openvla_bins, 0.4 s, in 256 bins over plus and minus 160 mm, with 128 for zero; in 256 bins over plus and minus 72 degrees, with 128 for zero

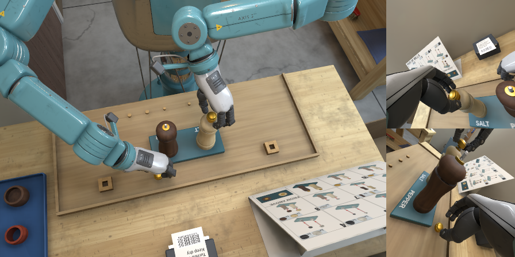R -99 112 766, -3 41 91, 99 14 -3, 31, tips 15 24 125, 23 70 125, 6 70 125. L 45 -30 688, -4 41 91, -68 -68 28, 29, tips 15 -25 125, 24 -69 126, 7 -68 125. Base. Camera 819, 4 -41 -91

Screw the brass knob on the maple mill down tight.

128 128 128 128 128 128 83 128 128 128 128 128 128 128 128 128 127 127 128 129 116 102 76 128 128 128 128 128 128 128 128 128 128 128 128
